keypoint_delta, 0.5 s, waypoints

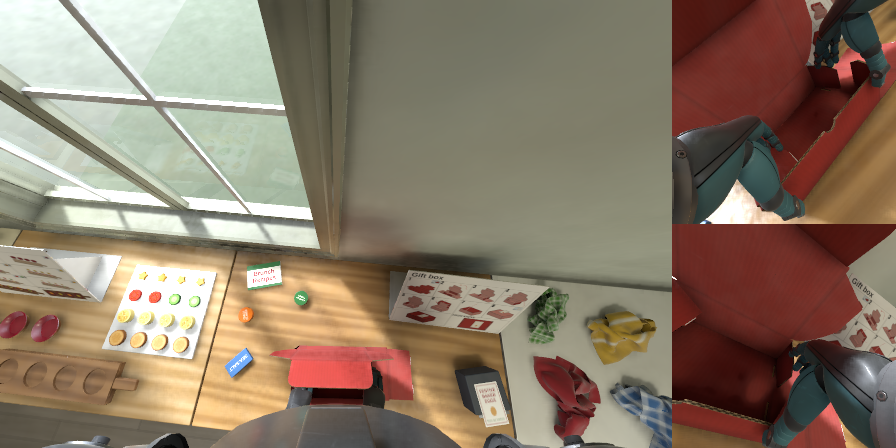R 98 892 -246, -2 100 2, 24 -2 97, 96, tips 14 -3 123, 24 125 114, 4 108 121, -12 108 121. L -103 899 -265, -3 100 -5, -33 -5 -94, 51, tips 15 -2 124, 15 -92 125, 6 -43 74, -10 -40 66. Base. Head 0 69. Camera 962, 0 93 36, 100 0 0

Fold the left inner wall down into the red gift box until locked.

R504511511502492493499507475t502524502i497460514m501493503r499497501 L493501497501502514506498503i500502501m500500500r500500500 B500500500 E500500
